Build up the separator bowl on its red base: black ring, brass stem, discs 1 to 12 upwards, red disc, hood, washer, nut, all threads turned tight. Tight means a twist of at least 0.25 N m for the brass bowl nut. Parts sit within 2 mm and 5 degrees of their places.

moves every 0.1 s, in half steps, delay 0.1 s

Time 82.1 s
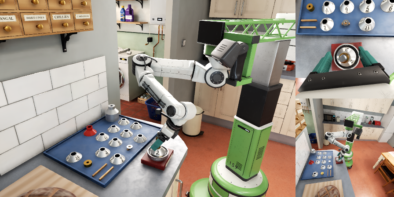C524 R510648460449584517532500595084e492567507

R446454556500498500500e532430603
R432482571e541450615
R427500575e545468609
R426512574
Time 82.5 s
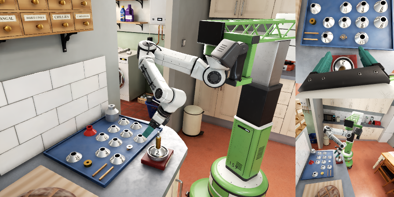C524 R498640472449584517531500595084e498553526

R427518575499498502500
R427522575
R427522575e544494565
R427522572500498500500e540494553
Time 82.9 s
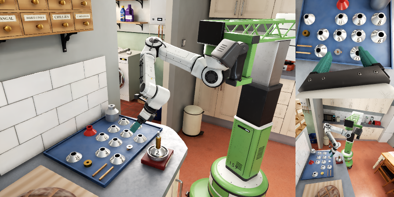C524 R482644488448584516530500595084e508551546

R429524571e536500548
R430524574e531508541
R428524573500498500500e527510536
R428522573e523512531
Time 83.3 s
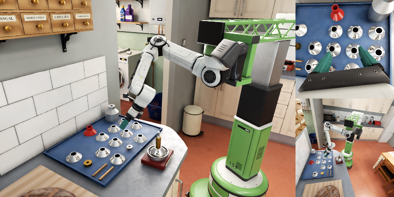C524 R467649503448584516530500596084e516550557

R428522573e519514526
R429522571501498503500e511516516
R434524567
R454530547
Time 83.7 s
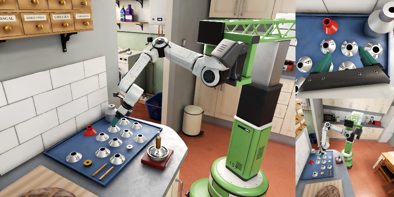C524 R451655519448584516528500596084e520553562

R477534526
R491522506
R499506502500500500500
hold
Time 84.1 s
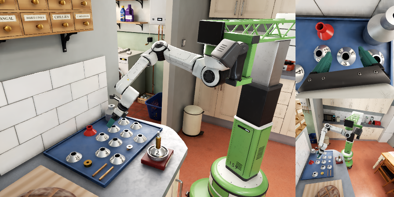C524 R446660524447584515528500596084e519559563

hold
R501516498
R501530498
R500536500
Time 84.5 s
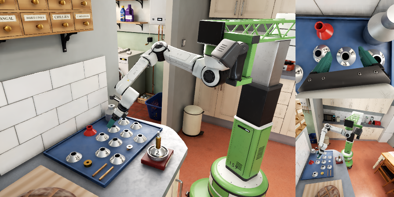C524 R446663524448584515528500596084e519561563

R500532500
R501528498
R500522500
R500512500
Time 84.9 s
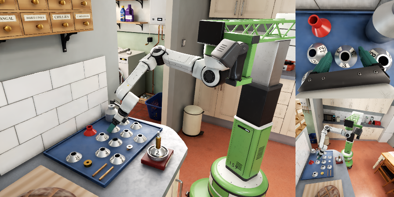C524 R446669524447584515528500596084e518567563

R500504500
hold
R502504501498500499484
hold
hold
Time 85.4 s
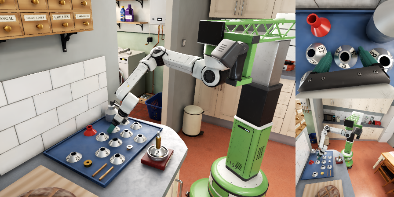C524 R446670524447584515528500596083e518567563

R500504500500500500500
hold
hold
R500500500
R501482498e501480498
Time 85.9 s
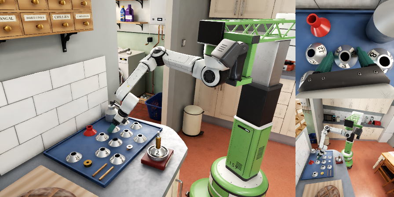C524 R446670524447584515528500596073e518567563

R505458496e506458499
R520434479
R538424462
R556432445
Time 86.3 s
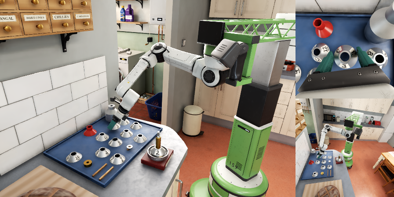C524 R448662522447584515528500596073e519560563

R567448434500502500500
R572454427e488464474
R570456426501502498500e482464468
R571456429e483490475
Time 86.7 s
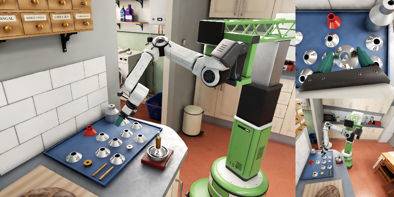C524 R461649509447584515529500596073e519550560

R571456429500502500500e483506482
R571456429
R572456427
R572456427
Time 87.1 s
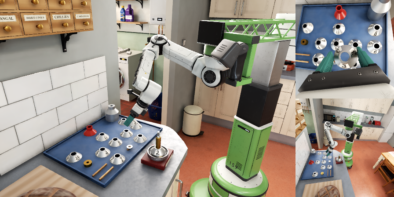C524 R477640493448584516530500595073e515549555

R572456427500502500500e459500441
R572460427e453520433
R573468425501502498500
R575480425e449504390
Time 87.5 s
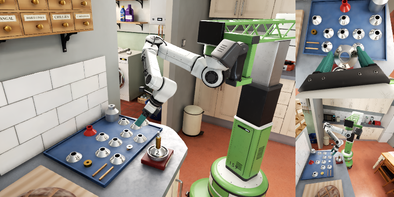C524 R492630478448583517530500595073e506548542

R575494425500502500500e454496370
R563520438e461514381
R545544455
R523554474
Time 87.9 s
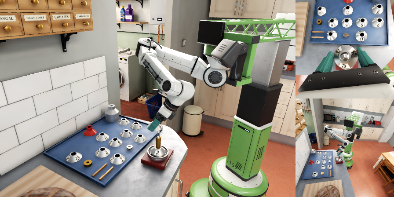C524 R507629462448583517532500595073e497550517

R509550489
R503530499
R502510501
hold
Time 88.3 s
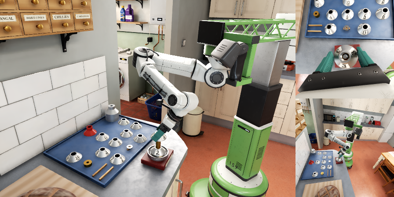C524 R510639459448584517532500595073e493558508

hold
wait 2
R500510500
R498522499
R498534499
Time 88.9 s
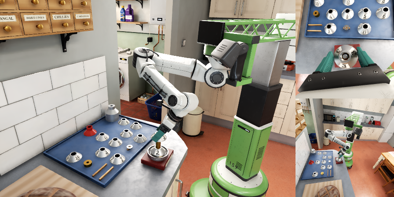C524 R510641459448584517532500595073e493560508

R500544500
R502552501
R502554501
R500544500
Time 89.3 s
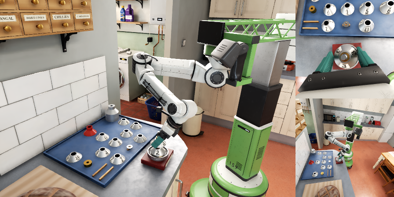C524 R510649459448584517532500595073e492566506

R500532500
R500522500
R500516500500500500510
R500508500
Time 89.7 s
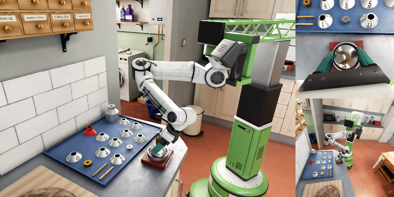C524 R510657459448584517532500595073e491572505

hold
hold
hold
hold
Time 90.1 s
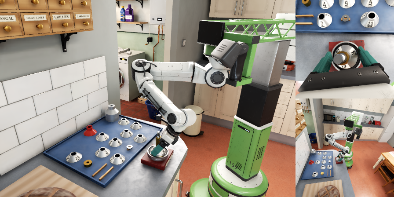C524 R510658459448584517532500595083e491573505

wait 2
R500478500
R500454500
R493428500e506438518
R477414502e512422533
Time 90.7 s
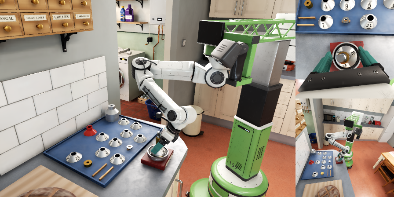C524 R510654459448584517532500595083e492570506

R446430507e517428560
R415462511500498500500e521450572
R400492513e519474568
R395508512500498500500e514492556
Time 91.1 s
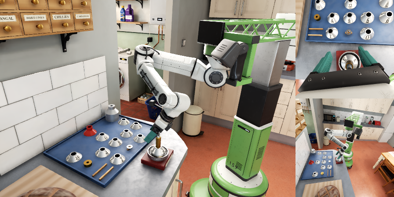C524 R500640460448584517531500595083e495556517

R395522512500498500500e510508541
R397528514500496500500e507514530
R397532514e504518524
R398534512
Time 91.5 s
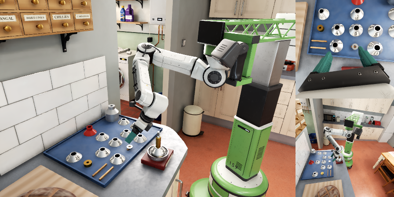C524 R477644463448584516529500596083e497556526

R400534513499498502500
R400534513499496502500
R400534513500496500500
R407536510
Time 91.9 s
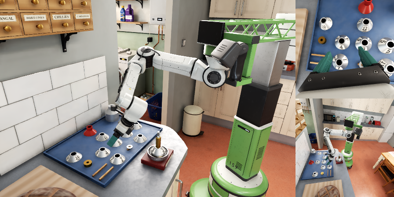C524 R455651466448584515528500596083e497562529

R435538506
R467538503499498502500
R490524501
R498508499
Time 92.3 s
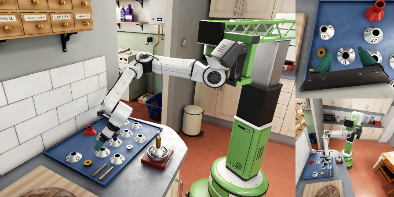C524 R441659468448584515527500596083e496569527

hold
hold
R501516498
R501532498
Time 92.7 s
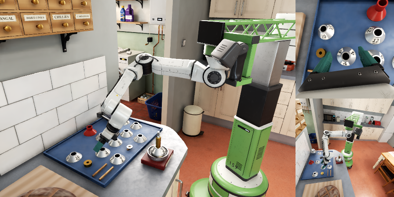C524 R440660468447584514526500596083e496570527

R500538500
R500532500
R500528500
R500522500
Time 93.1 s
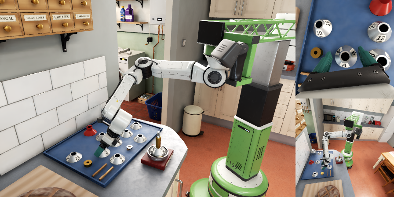C524 R440668467447584514526500597083e495575526

R502512501
hold
hold
R502504501500500500484
hold
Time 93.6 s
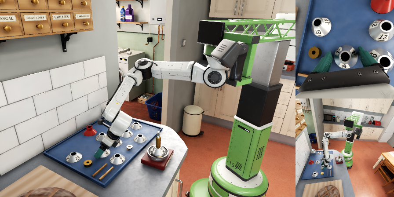C524 R440670467447584514526500596083e495577525

hold
R502504501499500497500
hold
hold
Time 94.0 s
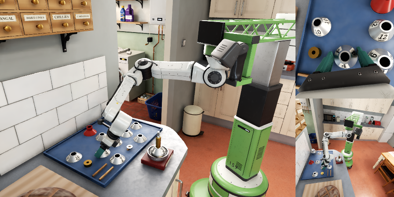C524 R440670468447584514526500596073e495577525

R502500501
R503484499
R506462499
R520434498e503448507
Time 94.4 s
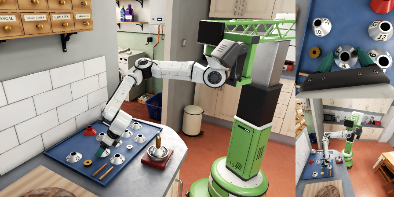C524 R441667467448584514526500596073e495576526

R540420497
R564426493500502500500
R581438492
R587442489500504500500
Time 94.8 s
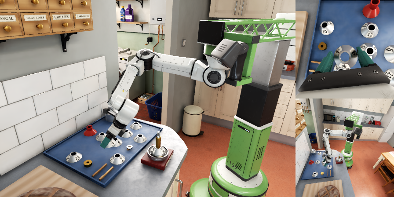C524 R451652466448584514527500596073e497564528

R589444490
R589446490
R589444490501502498500
R590444488501504498500
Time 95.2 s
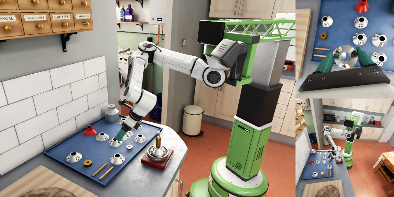C524 R470640464448584515528501596073e499555529

R590448488
R595454488500502500500e503466469
R597462488500504500500e499468460
R600478487
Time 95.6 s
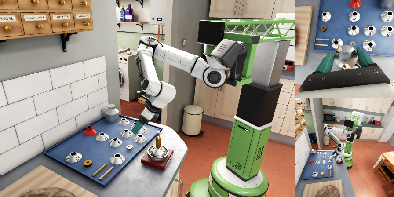C524 R492629461448584516531501595073e500545523

R598494486
R580522489501502498500
R556546493
R530556497500502500500
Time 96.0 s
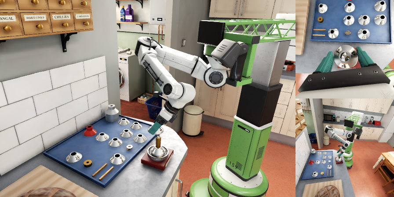C524 R508631459449584517532500595073e497547514

R513548499
R503528499
hold
hold
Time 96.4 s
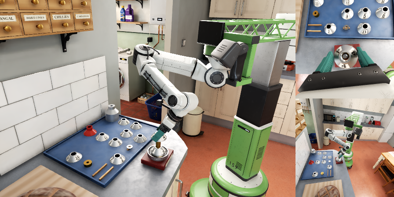C524 R511639459448584517532500595073e494555507

hold
R500508500
R498520499
R498534499
R500542500
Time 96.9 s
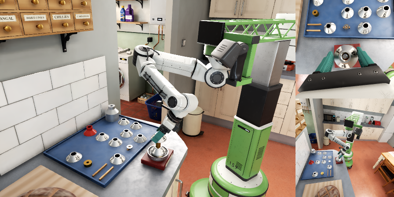C524 R510641459449584517532500595073e493557507

R502550501
R500550500
R500542500
R500530500
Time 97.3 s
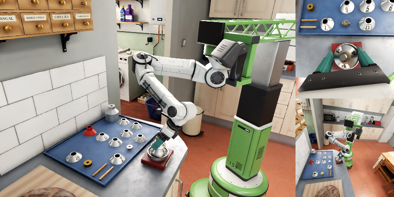C524 R510652459449584517532500595073e492565504

R500520500
R502514501500500500511
R502508501
R500502500
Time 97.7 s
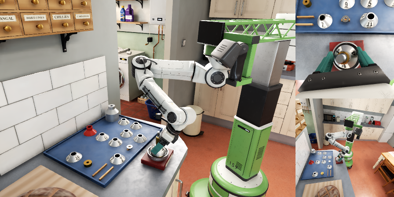C524 R510657459449584517532500595073e491569503

hold
hold
hold
R500480500
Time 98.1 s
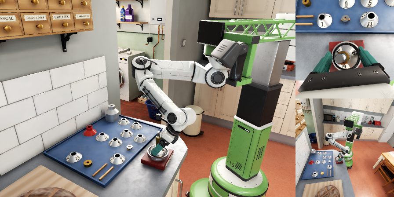C524 R510657459449584517532500595084e491569503

R499456502e504460509
R495430508e510436522
R487418518
R465436542
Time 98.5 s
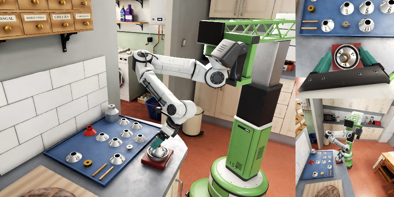C524 R509646460448584517532500595084e492562506

R445466565500498500500
R437492578
R435508577500498500500
R435520577500498500500e545482594
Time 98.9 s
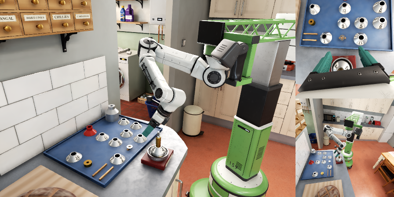C524 R498640474448584517531500595084e499550527

R437528578500498500500e543488581
R438532577500498500500e542496573
R436534576500498500500e541508570
R436532576500498500500e546532578
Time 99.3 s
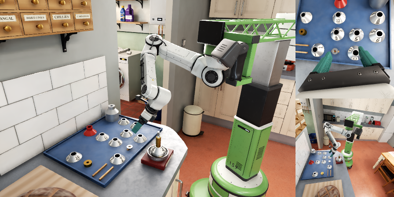C524 R484647490448584516530500595084e508547545

R438532577500498500500e544536573
R439534575e537524554
R443534568501498503500e527514536
R460536548
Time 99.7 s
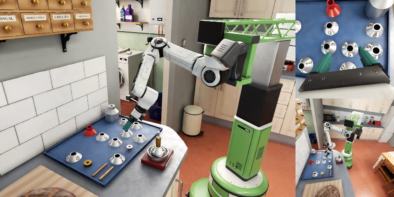C524 R471654506448584516529500596084e517553559

R480534525500498500500
R493522507
R499508502
hold
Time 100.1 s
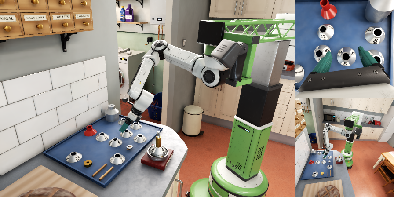C524 R466660511448584515527500596084e519557562

hold
R502514501500502500500
R502530501
R501536498500502500500
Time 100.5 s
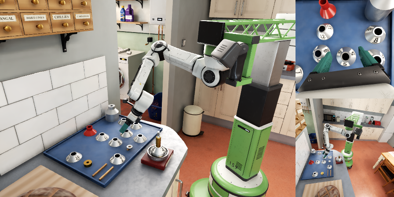C524 R467662512448584516528500596084e519559562

R501532498500502500500
R502528501
R502522501e493514496
R500512500
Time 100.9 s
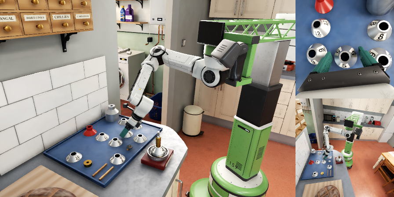C524 R467669512448584516529500596084e517565562

hold
hold
R500502500500500500484
hold
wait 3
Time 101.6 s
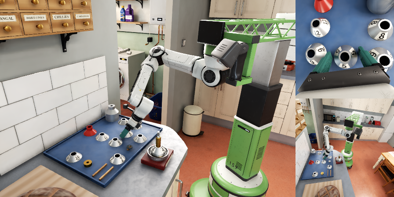C524 R467670511448584516529500596081e516566562

hold
R500500500
R502484501
R504460498
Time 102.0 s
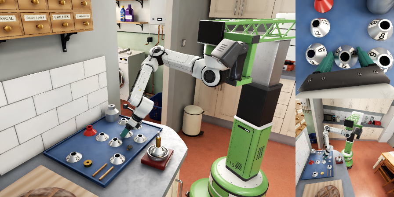C524 R467669511448584516529500596073e517565562

R512436484
R524422470500502500500e503440488
R539426453e495446478
R549436441e486460470
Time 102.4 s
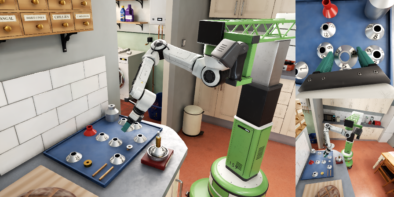C524 R470656507448584516530500595073e518557561

R555442435e480468464
R555444435e478470460
R555444435500502500500e474478455
R556444433e471504463
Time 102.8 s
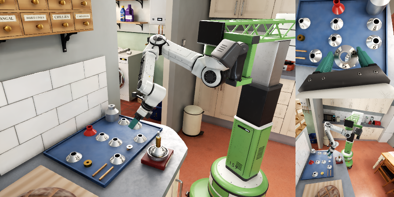C524 R482643493448584516530500595073e514549554

R556446433e469508459
R556448433
R558454430
R560464427500502500500
